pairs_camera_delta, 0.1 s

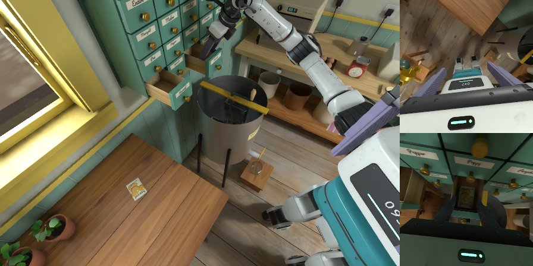R 30 -334 776, -36 29 89, 57 -69 46, 63. L 244 83 263, 3 57 82, -18 -80 57, 128. Camera 802, -3 -57 -82

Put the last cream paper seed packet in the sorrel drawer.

R: position x=+12 y=-9 z=-29 rotation rx=-1.8 ry=+2.1 rz=-1.4 grip=+3 | L: position x=+0 y=+0 z=+0
